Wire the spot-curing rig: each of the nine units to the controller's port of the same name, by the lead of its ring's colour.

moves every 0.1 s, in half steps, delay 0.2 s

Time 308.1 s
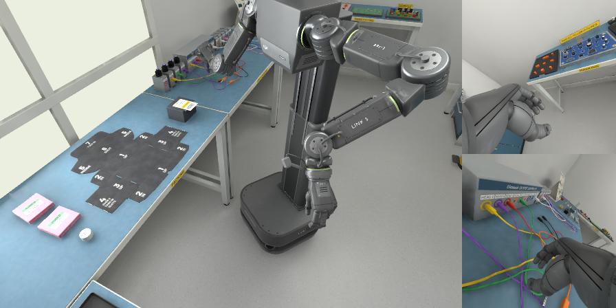C543 R466696666492600504539500592025t512520604i519558606m505558605r491534556l482533550e492647573 L552658360491600498484500599026t513480604i520441606m505441605r492466556l482467550e616579403

B479497503
hold
B495494501
B492484502
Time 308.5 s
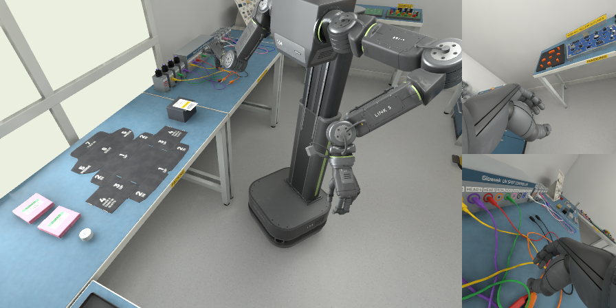C543 R478696673491600503538500593025t512520604i519558606m505558605r491534556l482533550e504647581 L567658369491600498483500598026t513480604i520441606m505441605r492466556l482467550e630579412

B484471504
B478461506
B473453507
B469447508
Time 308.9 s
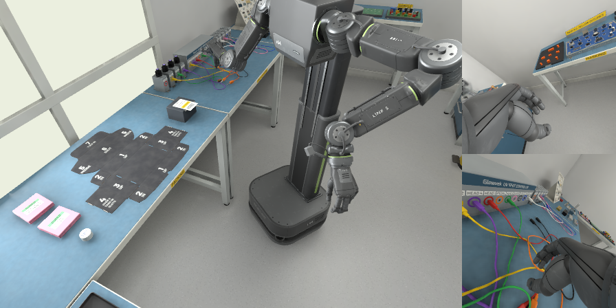C543 R476695677492600504537499593025t512520604i519558606m505558605r491534556l482533550e504647587 L567660373492600499482499598026t513480604i520441606m505441605r492466556l482467550e631578420

B467443509
B467442509
B468443509
B470447508
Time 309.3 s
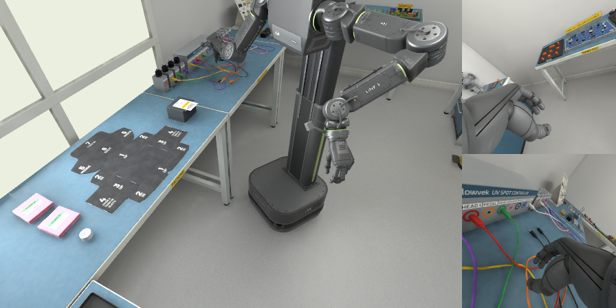C543 R474696701492600503535500594025t512520604i519558606m505558605r491534556l482533550e504647610 L573658399491600498480500598026t513480604i520441606m505441605r492466556l482467550e635578445

B473453507
B478461506
B484471504
B490483503
